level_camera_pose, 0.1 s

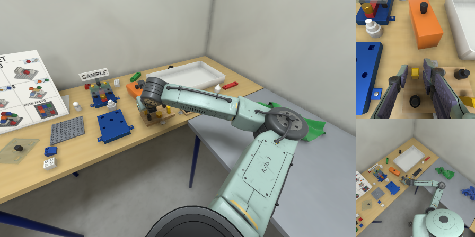R -156 428 509, -33 74 58, 87 0 50, 31. Base. Camera 485, 0 70 71, 100 0 0
R461607377467574558587500550031 B500500500

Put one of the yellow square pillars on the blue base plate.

R461609377467574558587500550031
